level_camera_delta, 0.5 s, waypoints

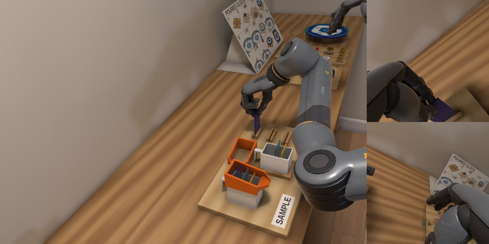R 438 346 884, 0 100 0, -61 0 79, 96, tips 17 -13 122, 29 106 124, 6 107 125, -18 107 121. L 165 532 816, 0 100 0, 87 0 -49, 0, tips 17 -40 123, 24 -54 124, 6 -54 124, -13 -40 64. Camera 1436, -6 56 83, 99 11 0

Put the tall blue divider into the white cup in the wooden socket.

R501500500 L501428491501500501501t502488496i500505498m500506497r500499495
